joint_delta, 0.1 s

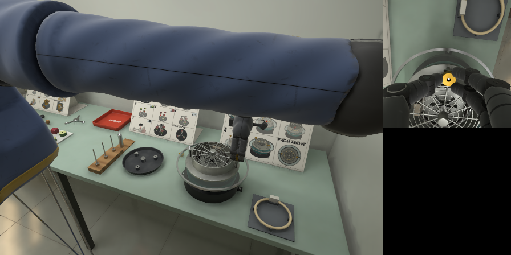R joints 69 84 -81 112 -80 -6 -67, 539 -622 187, -1 0 -100, -100 -6 1, 14, tips 0 -19 177, 15 17 178, -15 17 178. Torso joints 912. Base. Camera -156 -699 725, 79 31 -53, 37 -93 0

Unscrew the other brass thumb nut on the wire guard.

R493501506501501499253486t500511496i500493497m500492497 B500500500
